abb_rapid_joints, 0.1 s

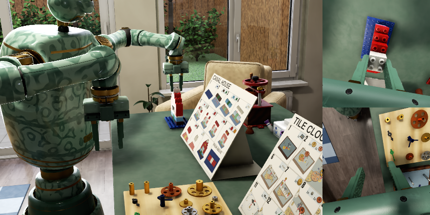R joints 108 70 -90 121 -123 117 72, 421 -319 210, -2 0 -100, 86 50 -1, 48. L joints 75 101 -66 121 125 -104 -8, 346 478 170, 0 0 -100, 88 48 0, 30. Torso joints 256. Base. Camera 869 -1111 560, -34 90 -27, 94 34 -4
T_ROB_R: MoveAbsJ [108.4,70.0,-89.6,121.3,-123.0,117.4,71.9], vmax, fine, tool0;
T_ROB_R: g_MoveTo 48.4;
T_ROB_L: MoveAbsJ [75.1,100.5,-66.5,120.7,125.3,-103.9,-7.7], vmax, fine, tool0;
T_ROB_L: g_MoveTo 30.4;
Set_torso [256.3];
Set_base [0.0,0.0,0.0];

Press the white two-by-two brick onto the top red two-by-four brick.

T_ROB_R: MoveAbsJ [108.4,70.1,-89.6,121.3,-123.0,117.3,71.9], vmax, fine, tool0;
T_ROB_L: MoveAbsJ [75.1,100.5,-66.5,120.6,125.2,-103.8,-7.8], vmax, fine, tool0;
T_ROB_L: g_MoveTo 20.6;
